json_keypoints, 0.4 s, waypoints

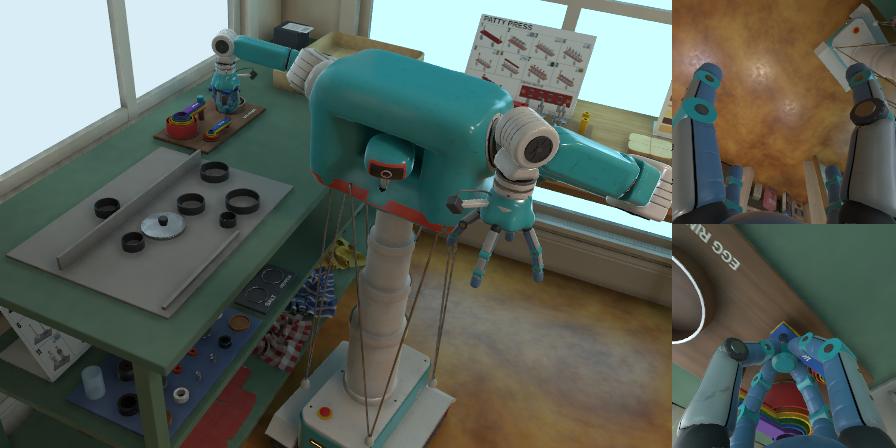R -144 -697 77, 1 -1 -100, 99 17 0, 14, tips 0 -13 122, 14 0 122, 0 14 122, -13 0 122. L 422 370 367, 1 0 -100, 1 -100 0, 126, tips 0 73 123, 73 0 123, 0 -73 123, -73 0 123. Base. Camera 1253 563 987, -70 -41 -58, -55 83 7
{"right": {"points": [-144.5, -695.1, 197.3, -160.6, -699.4, 77.3, -127.2, -693.6, 77.4], "thumb": [0.0, -13.2, 122.3], "index": [14.2, 0.0, 122.2], "middle": [0.0, 14.1, 122.3], "ring": [-13.3, 0.0, 122.3]}, "left": {"points": [420.8, 369.7, 487.0, 422.3, 296.9, 366.9, 421.1, 443.0, 367.2], "thumb": [0.0, 72.7, 123.1], "index": [72.8, 0.0, 123.1], "middle": [0.0, -72.8, 123.1], "ring": [-72.8, 0.0, 123.1]}, "base": [0.0, 0.0, 0.000]}

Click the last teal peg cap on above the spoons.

{"right": {"points": [-144.3, -695.9, 175.1, -154.5, -699.2, 55.2, -134.7, -695.8, 55.0], "thumb": [0.0, 6.3, 109.8], "index": [-14.8, 1.0, 101.3], "middle": [1.0, -14.9, 101.4], "ring": [14.7, 0.0, 102.3]}, "left": {"points": [420.9, 369.7, 487.0, 422.2, 296.9, 366.8, 421.0, 443.0, 367.1]}, "base": [-0.1, -0.1, 0.000]}
